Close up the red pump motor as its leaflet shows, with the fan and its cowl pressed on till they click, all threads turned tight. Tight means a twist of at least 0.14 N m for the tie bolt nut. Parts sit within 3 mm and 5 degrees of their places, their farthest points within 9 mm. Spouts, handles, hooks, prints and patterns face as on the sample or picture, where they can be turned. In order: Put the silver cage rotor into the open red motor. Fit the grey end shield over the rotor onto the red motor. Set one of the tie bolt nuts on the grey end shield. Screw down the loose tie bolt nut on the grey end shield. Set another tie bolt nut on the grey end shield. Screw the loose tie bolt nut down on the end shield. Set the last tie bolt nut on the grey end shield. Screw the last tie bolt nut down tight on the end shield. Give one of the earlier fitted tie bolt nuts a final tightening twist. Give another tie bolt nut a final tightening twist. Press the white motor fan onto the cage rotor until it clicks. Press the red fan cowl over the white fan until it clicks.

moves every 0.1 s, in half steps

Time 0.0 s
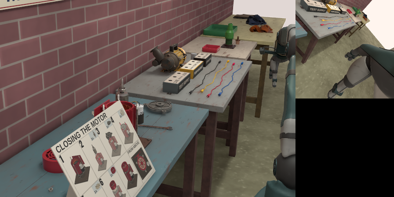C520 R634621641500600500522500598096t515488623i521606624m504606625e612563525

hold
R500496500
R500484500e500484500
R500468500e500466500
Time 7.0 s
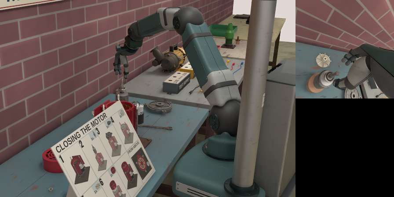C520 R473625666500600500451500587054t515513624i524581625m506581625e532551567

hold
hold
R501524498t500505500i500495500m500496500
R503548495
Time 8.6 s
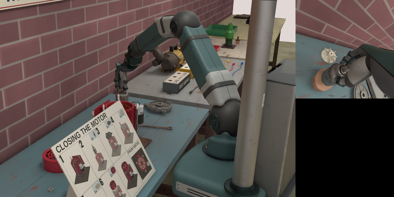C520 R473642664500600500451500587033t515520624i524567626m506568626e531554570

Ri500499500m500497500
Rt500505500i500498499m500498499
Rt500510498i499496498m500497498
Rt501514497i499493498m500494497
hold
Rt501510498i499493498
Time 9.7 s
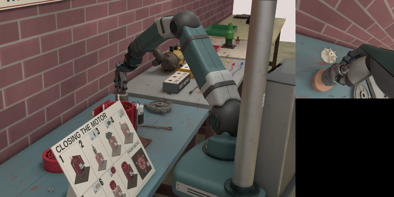C520 R473642664500600501451499587028t515524624i524566625m506567625e531555571

R501522498
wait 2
Rt501514497i499492498m500492498
Rt503527492i498486496m499487495
Rt504537485i497481493m499482492
Ri497481493m499482492
Rt505538485i497479493m499480492
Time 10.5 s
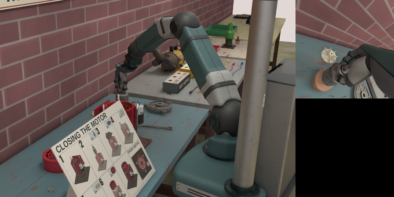C520 R473643664500600500451499587025t515525624i524565625m506566625e530555571

hold
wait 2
R501512498
R501506498
R501498498
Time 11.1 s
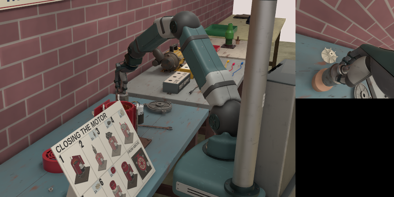C520 R473643664500600500451500587025t515525624i523564625m505565625e530555571

R501492498
R501482498
R501470498
R502452501
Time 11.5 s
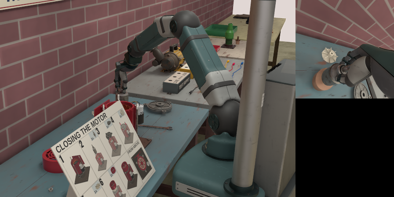C520 R473641664500600499451501587025t516524624i524565625m505565626e531554570

R502434501
R501420498
R500400497
R501386491
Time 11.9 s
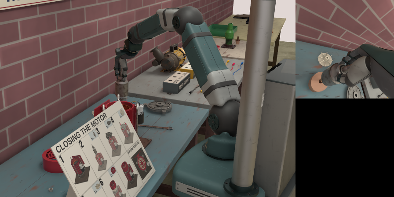C520 R473625664500600500451500587025t516524624i524565625m505565626e533550567

R502382480
R504390463500498500500
R503394451500496500500
R503404433500494500500
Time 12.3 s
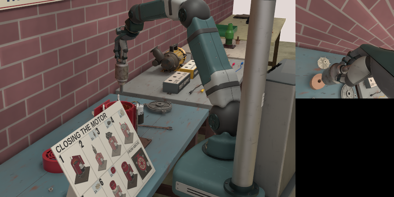C520 R474604656500600500449500586025t516525624i524565626m505565626e536543558

R500414420500492500500
R501428408500490500500
R502438399500490500500
R503450395500490500500
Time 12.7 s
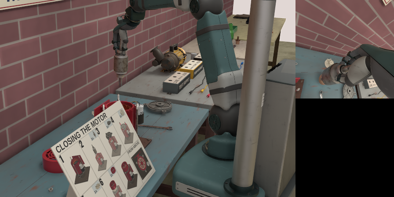C520 R474591637500600501443499582025t516525624i524565626m505565626e543535543

R503458392498488499500
R501468391498488499500
R500476392500488500500
R502488403500488500500
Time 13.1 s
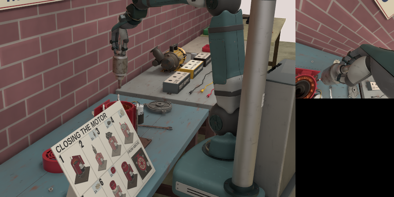C520 R475587614500600501436499577025t517525624i524565626m505565626e552530528

R500500420498488499500
R498514437498490499500
R498524454
R500528473499496502500
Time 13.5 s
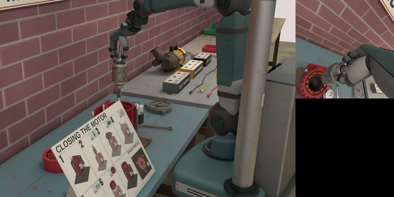C520 R475593603500600500431500573025t517525624i524565626m505565626e558529520

R498524486500498500500
R499510494
hold
hold
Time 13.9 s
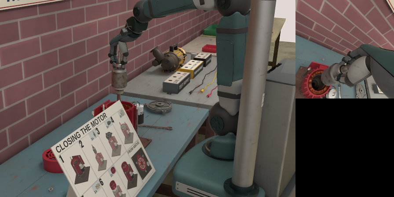C520 R475597602500600500431500572025t517525624i524565626m505565626e558529520

hold
hold
hold
R503516500
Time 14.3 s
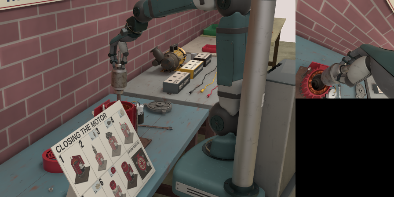C520 R474597602500600500431500572025t517525624i524565626m505565626e558529520

R503544500
R503562500
R503564500
R501562498
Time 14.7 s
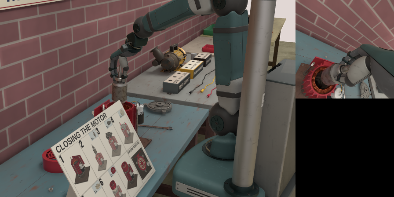C520 R475612602500600500431500572025t517525624i524565626m505565626e555529523

R501558498
R501544498
R503532500
R501522498
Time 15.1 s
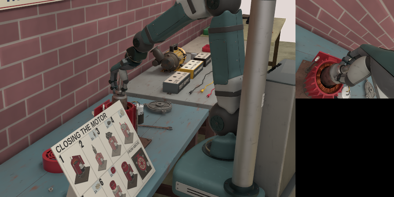C520 R475623602500600500431500572025t517525624i524565626m505565626e552529527

R501522498
R501522498
R503534500t503539483m501483491
R503546500
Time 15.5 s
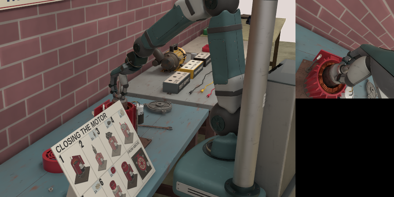C520 R474627602499600501431499572025t517524624i524564625m506564625e550530528

R503546500
R503542500
R503538500
R503536500
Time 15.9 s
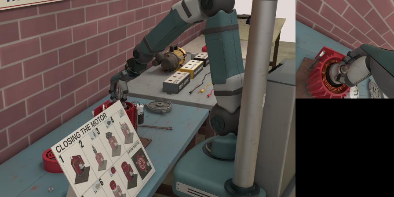C520 R474633602499600501431499572025t517524624i524564625m506564625e548531531

R503534500
R503534500
R503534500
R504528501
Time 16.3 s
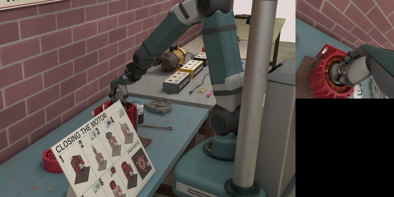C520 R474637602499600501431499572025t517524624i524564625m506564625e546531533

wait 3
R504514498
R507514497
R507518497
R507520497
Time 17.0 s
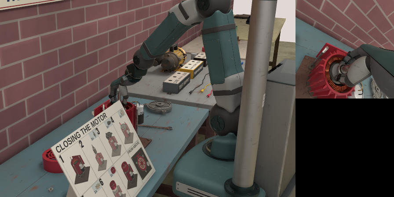C520 R475638602499600501431499572025t517524624i524564625m506565625e546531533

hold
hold
hold
R506518499
R506522499
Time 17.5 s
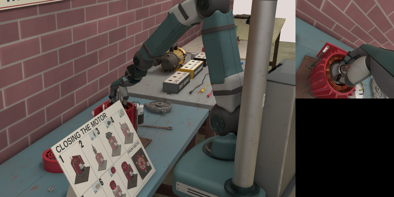C520 R475638602499600501431499572025t517524624i524564625m506565625e545531533

R506524499
R504522498
hold
R505522496
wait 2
Rt501520494i498490497m499490496
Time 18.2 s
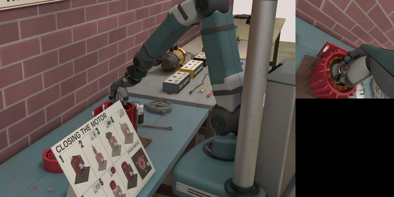C520 R475639602499600501431499572025t517525624i524564625m506565625e545532534

R505516496t500499500i500499500m500499500
R507514497t500498500i500502500m500502500
Rt500496500i500504500m501504500
Rt500492499i500511500m501511500
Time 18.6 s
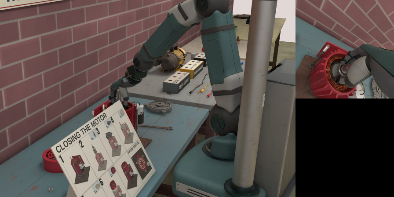C520 R475639602499600501431498572031t516521624i524566625m506567625e545532533

Rt499492500i500514500m500513500
R504512498t499496500i499514500m500513500
R503506500t499500501i499508501m500510501
R503480500t499501501i500500501
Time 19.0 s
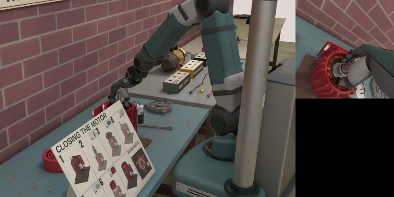C520 R475639601499600501431499572045t516517624i523579625m507576624e545532533

R500448503498502499500t499493500i500506500m500515501
R505424506499504502500t499482500i500516500m499526499
R510420514504506505500t500472498i500526499m500525499
R521448539509512511500m500516500
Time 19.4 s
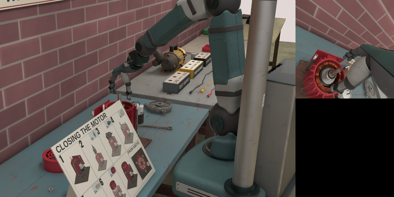C520 R476624604496600503434495575093t515495624i524601625m506605624e551530527

R531482563515518518500m500505500
R538500575518522520500
R539504576519524521500t500499500m500499501
R540506575521522522500
